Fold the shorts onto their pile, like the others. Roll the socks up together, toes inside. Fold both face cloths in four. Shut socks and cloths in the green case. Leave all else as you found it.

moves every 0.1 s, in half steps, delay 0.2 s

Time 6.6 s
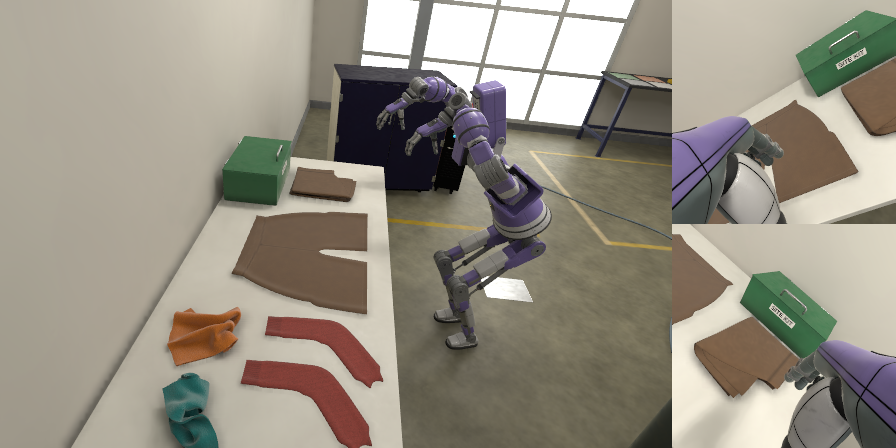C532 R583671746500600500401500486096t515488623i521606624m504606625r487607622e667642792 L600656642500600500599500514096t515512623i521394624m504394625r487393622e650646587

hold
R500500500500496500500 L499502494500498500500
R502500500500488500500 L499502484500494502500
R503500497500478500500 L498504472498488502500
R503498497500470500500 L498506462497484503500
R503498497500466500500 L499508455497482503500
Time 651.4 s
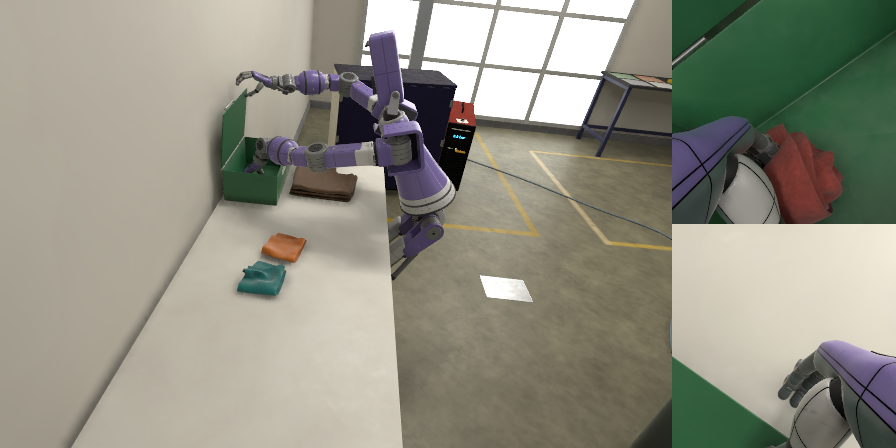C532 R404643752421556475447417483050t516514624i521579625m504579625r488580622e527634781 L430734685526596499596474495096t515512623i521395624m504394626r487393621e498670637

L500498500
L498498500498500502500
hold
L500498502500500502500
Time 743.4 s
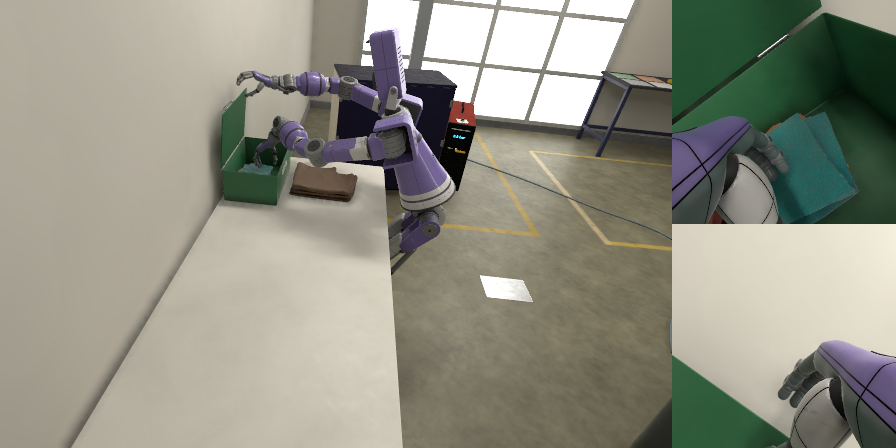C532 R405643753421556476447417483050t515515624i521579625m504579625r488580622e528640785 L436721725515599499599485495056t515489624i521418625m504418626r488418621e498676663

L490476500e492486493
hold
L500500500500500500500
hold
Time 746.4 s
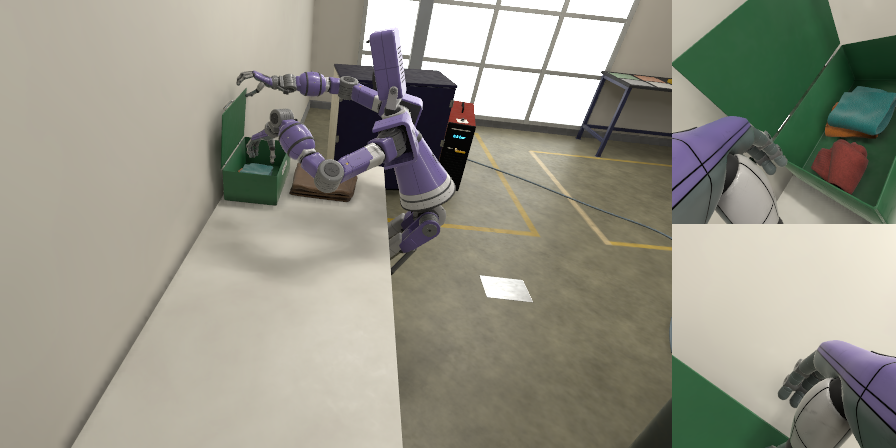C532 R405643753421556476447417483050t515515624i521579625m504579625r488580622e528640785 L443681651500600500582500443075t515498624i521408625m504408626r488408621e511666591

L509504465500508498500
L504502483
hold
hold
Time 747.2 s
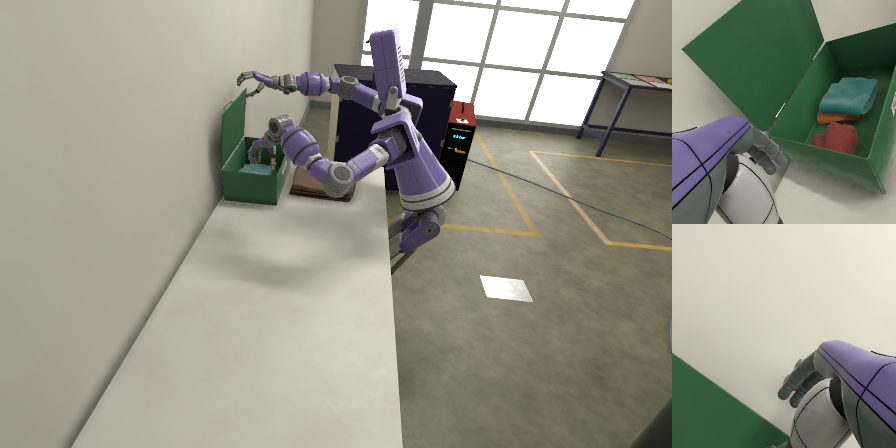C532 R406643753422557476446418483050t515515624i521579625m504579625r488580622e528640786 L446682639500600500576500435075t515498624i521408625m504408626r488408621e518665584

R538512496502500489500
R538512496502500489500
R538512496504498491500
R536512496503498493500
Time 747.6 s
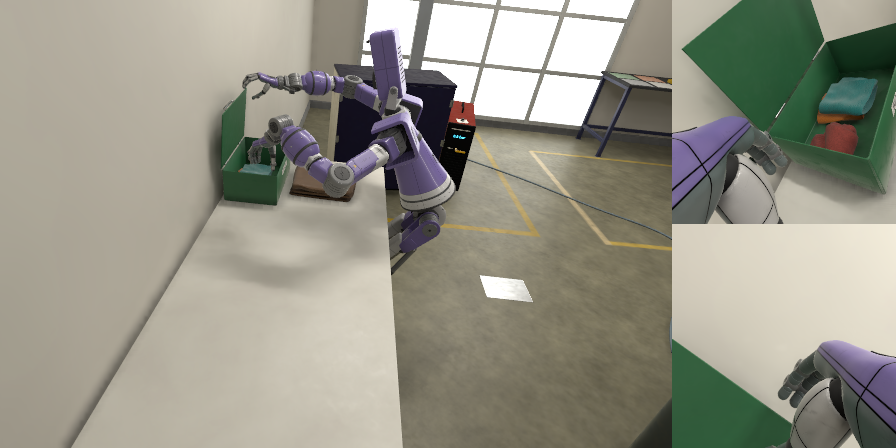C532 R413645752426563477440422482050t515515624i521579625m504579625r488580622e533639791 L446682639500600500576500435075t515498624i521408625m504408626r488408621e518665584

R538516496503500493500
R536520496
R536518496502500498500
R534520497501498496500
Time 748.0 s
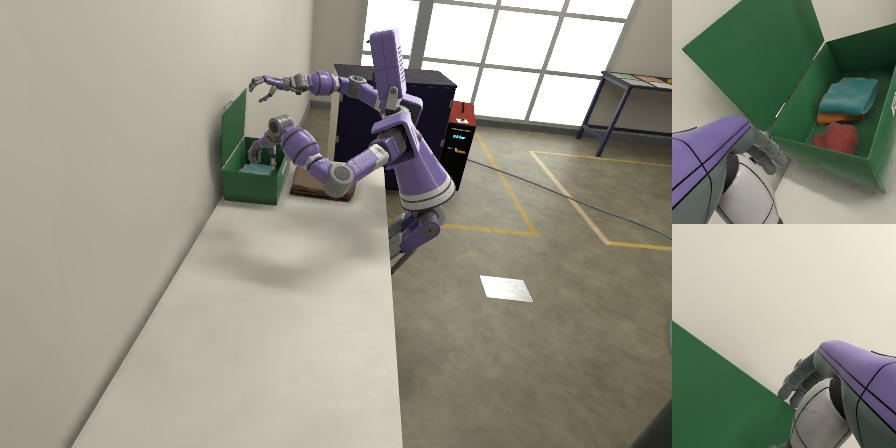C532 R421648752429567478436426480050t515515624i521579625m504579625r488580622e538640796 L446682639500600500576500435075t515498624i521408625m504408626r488408621e518665584

R535520499
R535522499
R534524497
R532524497
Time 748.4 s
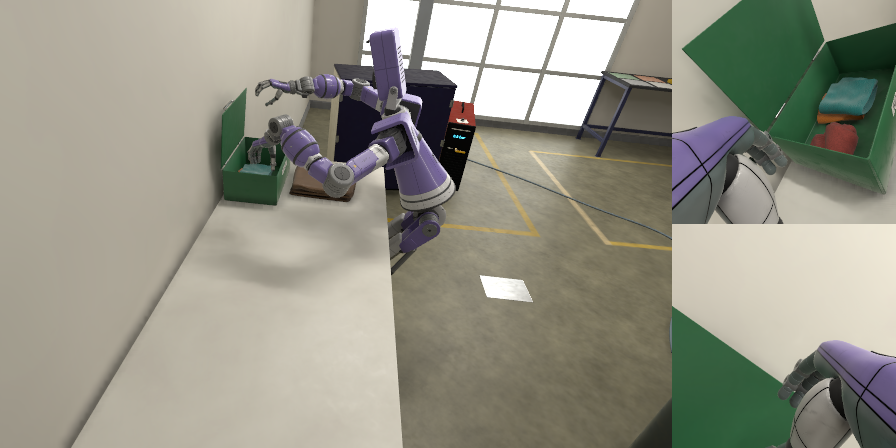C532 R429652751430568478435427479050t515515624i521579625m504579625r488580622e543644800 L446682639500600500576500435075t515498624i521408625m504408626r488408621e518665584

R530526498
R530526498
R530528498
R529530500
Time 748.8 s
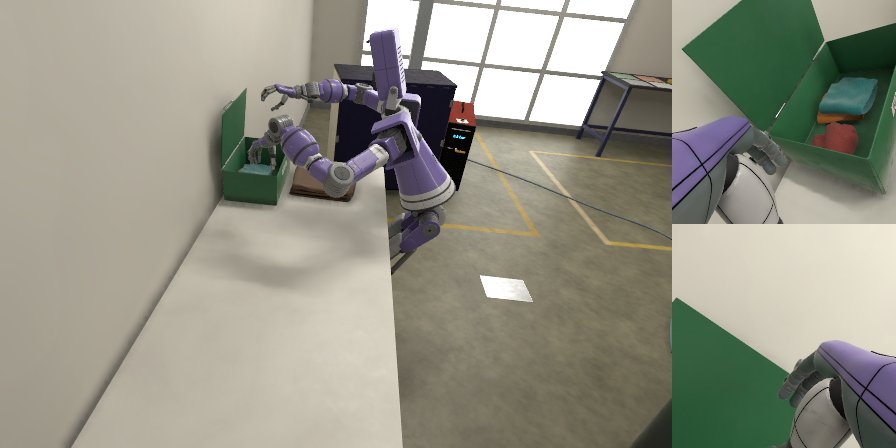C532 R435658751430568478435427479050t515515624i521579625m504579625r488580622e548650803 L446682639500600500576500435075t515498624i521408625m504408626r488408621e518665584

R526530499
R526530499
R526532499
R524532499
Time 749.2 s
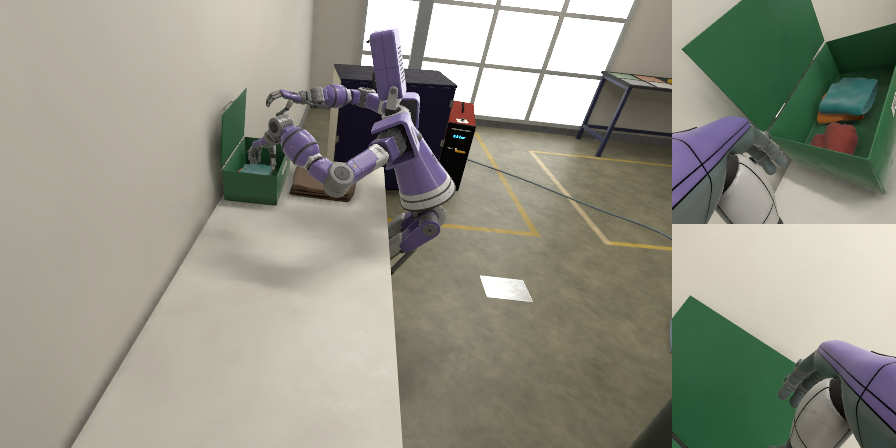C532 R441664751430568478435427479050t515515624i521579625m504579625r488580622e553656806 L446682639500600500576500435075t515498624i521408625m504408626r488408621e518665584

R520530498
R516524499
R512520499
R510514500
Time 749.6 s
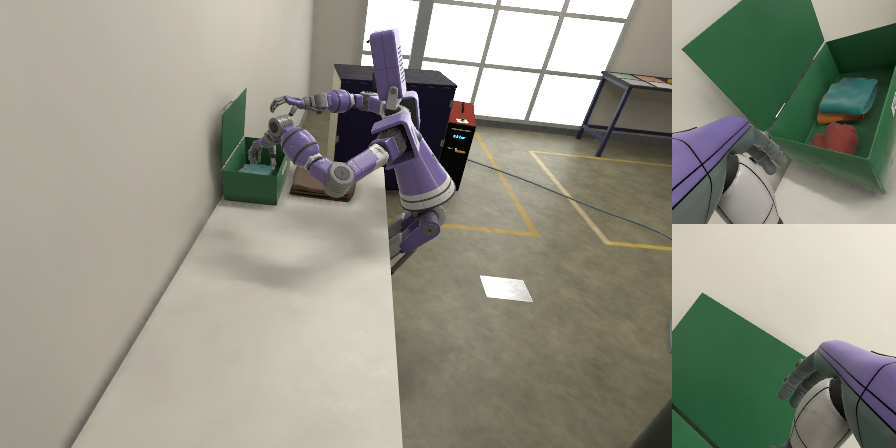C532 R446670750430568478435427479050t515515624i521579625m504579625r488580622e557660807 L446682639500600500576500435075t515498624i521408625m504408626r488408621e518665584

hold
hold
hold
R492488500t500505500i500495500m500495500r500494500
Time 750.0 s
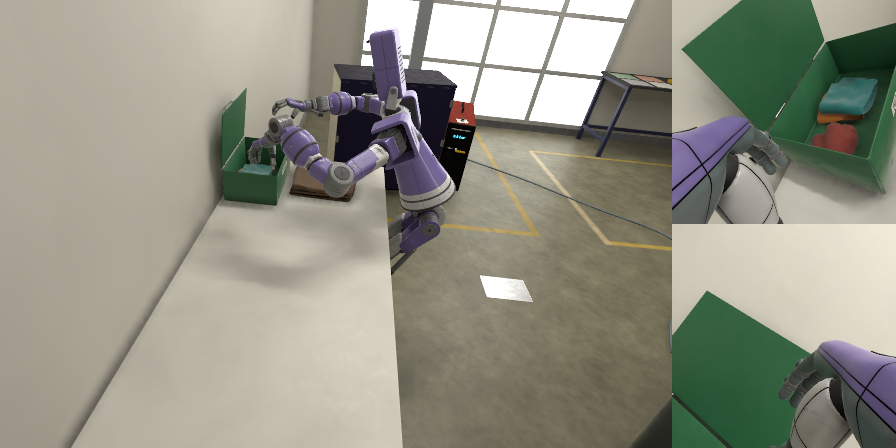C532 R448672750430568478435427479050t515515624i521579625m504579625r488580622e559663808 L446682639500600500576500435075t515498624i521408625m504408626r488408621e518665584

R482474500498500502500r500490500e485482497
R469460500t500505500i500495500m500495500r500495500
R462450502t500504500i500495500m500495500r500495500
R458446503500500502500t500504500i500495500m500495500
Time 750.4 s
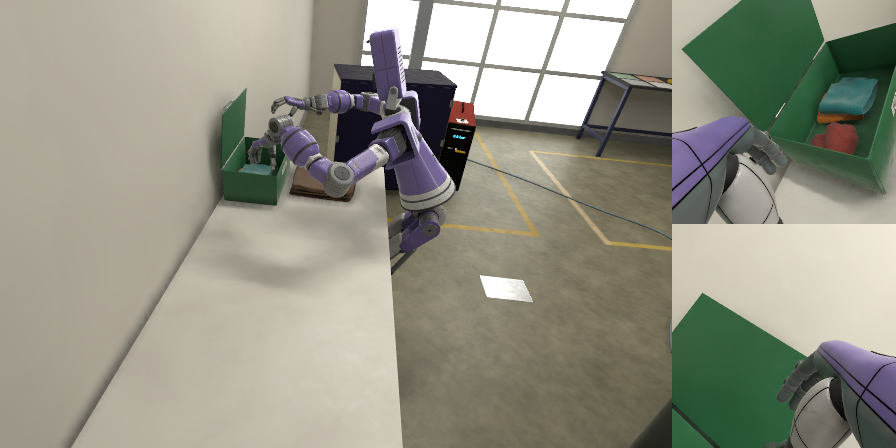C532 R445669750430568478435426480041t515519624i521575625m504575625r488573622e558661807 L446682639500600500576500435075t515498624i521408625m504408626r488408621e518665584

R456448503t500504500
R451450502498500502500t500504499i500497499
R449452503498502502500t501513497i500492498m500496499
R449456503t500501500i500501500m501500500
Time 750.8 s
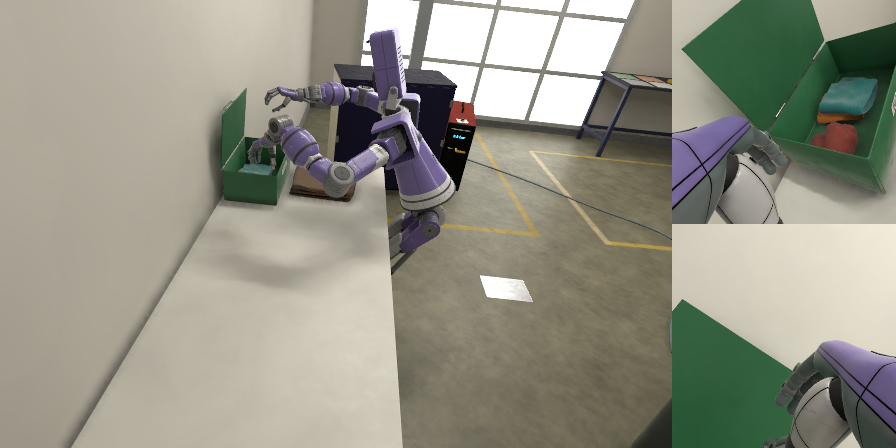C532 R436658751429567477436426480031t515523624i521570625m504570625r488570622e551653805 L446682639500600500576500435075t515498624i521408625m504408626r488408621e518665584

R447458503501500504500t500497501i500503501m500501500
R446460503
R444462504498500502500
R441466502
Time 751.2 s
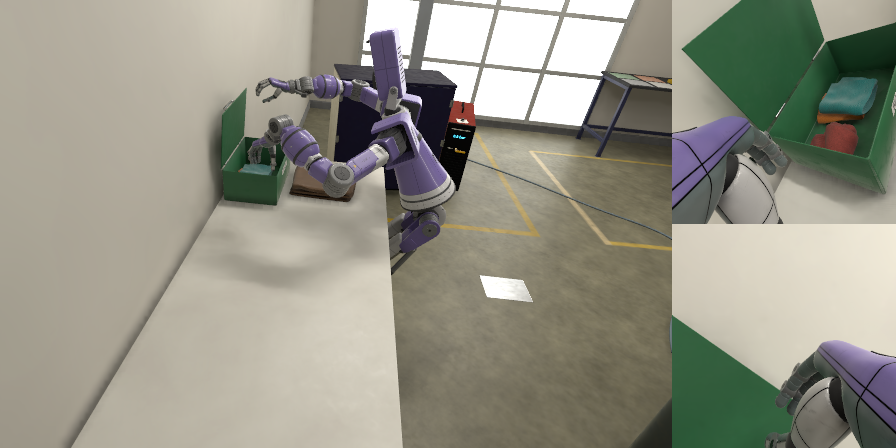C532 R425649751428566477438424480028t515526624i521569625m504569625r488570622e543646800 L446682639500600500576500435075t515498624i521408625m504408626r488408621e518665584

R439474503
R442488504
R448500507
R461508508502502500500
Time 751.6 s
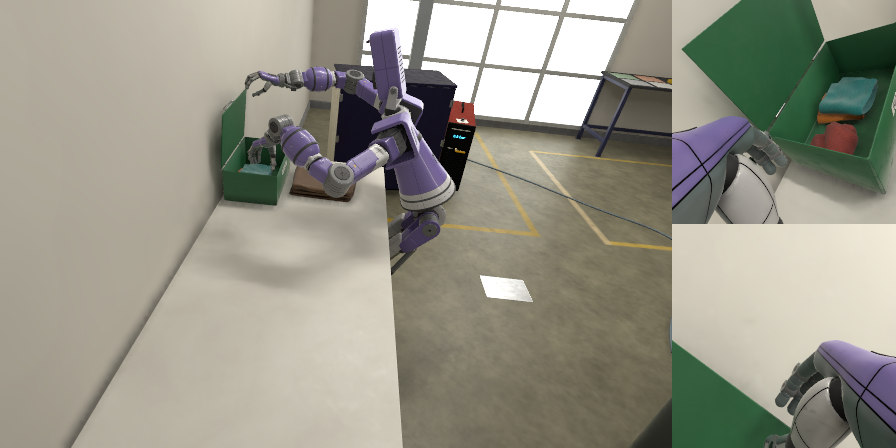C532 R413643752428565476438424481030t515525624i521569625m504569625r488570622e534633791 L446682639500600500576500435075t515498624i521408625m504408626r488408621e518665584

R475508507
R487506505
hold
hold
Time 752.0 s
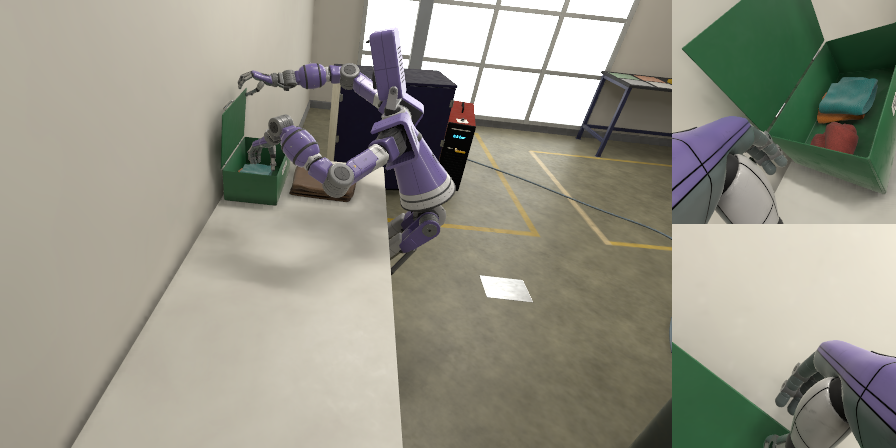C532 R406644753428565477438424480030t515525624i521569625m504569625r488570622e528624779 L446682639500600500576500435075t515498624i521408625m504408626r488408621e518665584

R500502500
R500504500500500498500
R498506500
R496510499502500498500
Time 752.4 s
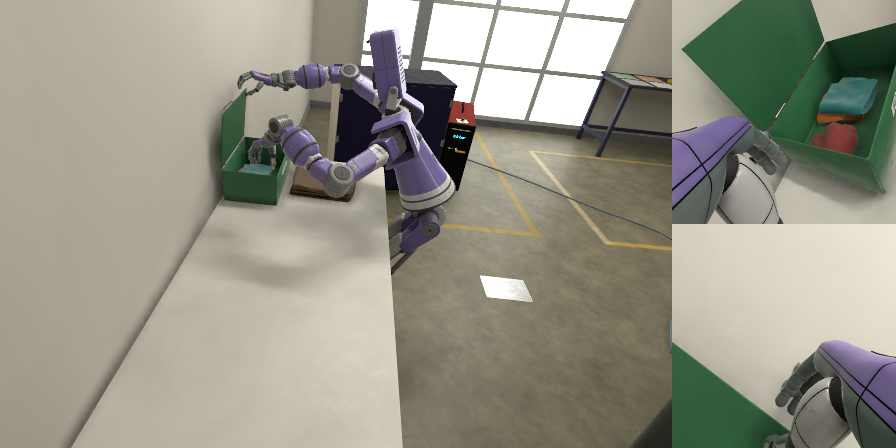C532 R405644753428565477438424480030t515525624i521569625m504569625r488570622e527624779 L446682639500600500576500435075t515498624i521408625m504408626r488408621e518665584

R496518499
R496520499502500498500
R496520501
R496518501501500496500
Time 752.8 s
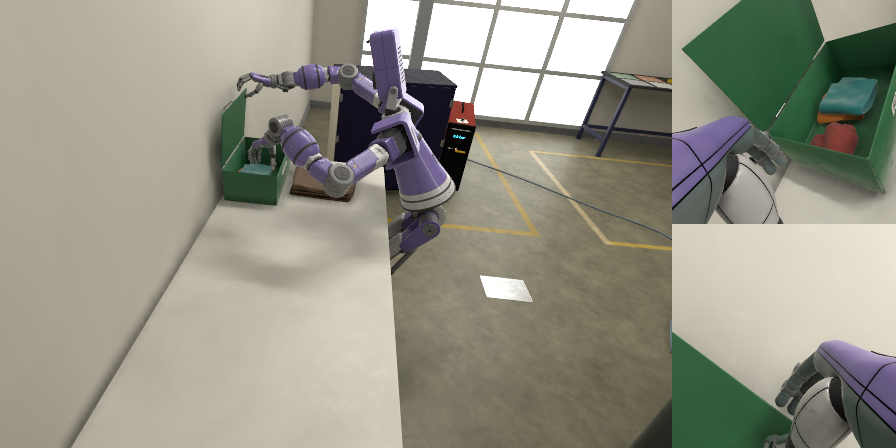C532 R405647753429567478437425480030t515525624i521569625m504569625r488570622e526624778 L446682639500600500576500435075t515498624i521408625m504408626r488408621e518665584

R498516500
R500508500
R502506502
R506502501
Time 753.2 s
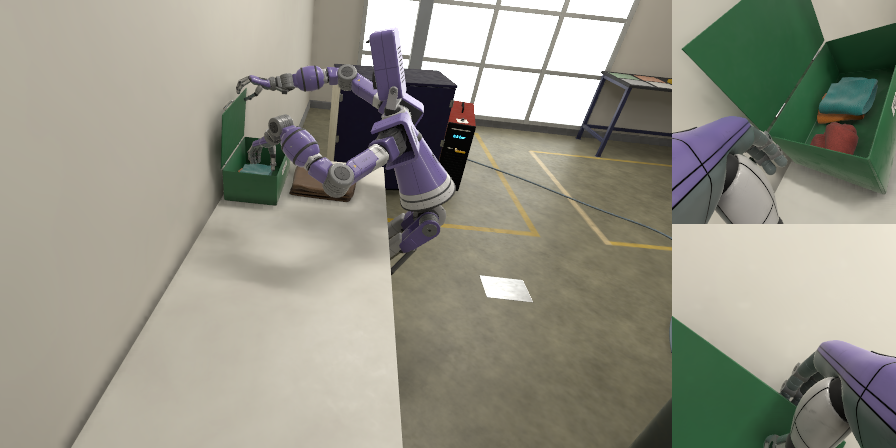C532 R404650753430568478435427479030t515525624i521569625m504569625r488570622e525625776 L446682639500600500576500435075t515498624i521408625m504408626r488408621e518665584

R512502498
R516502499
R518502500
R520502500
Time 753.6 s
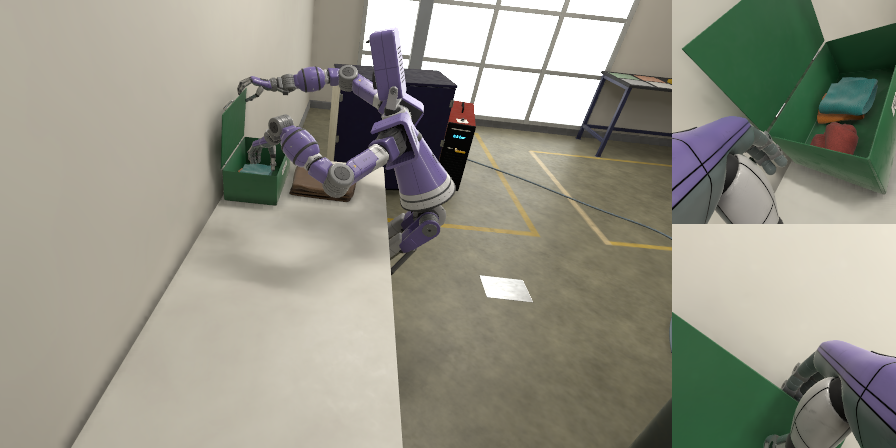C532 R406651753430568478435427480030t515525624i521569625m504569625r488570622e527626779 L446682639500600500576500435075t515498624i521408625m504408626r488408621e518665584

R522504497
R524502497
R522502497
R522502499
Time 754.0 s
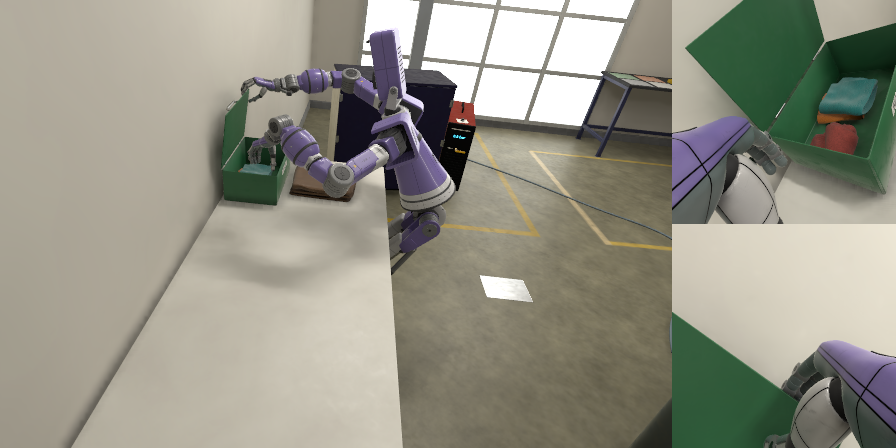C532 R410651752430568478435427480030t515525624i521570625m504569625r488570622e530631785 L446682639500600500576500435075t515498624i521408625m504408626r488408621e518665584

R522504499
R522504499
R522504497
R522504497
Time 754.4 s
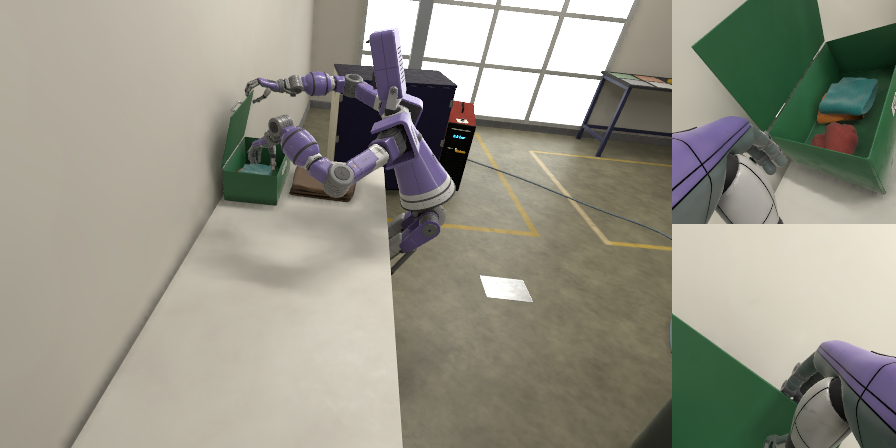C532 R415652752430568479435427480030t515525624i521570625m504569625r488570622e534638791 L446682639500600500576500435075t515498624i521408625m504408626r488408621e518665584

R522504497
R522506499
R520506500
R518504500t499501500
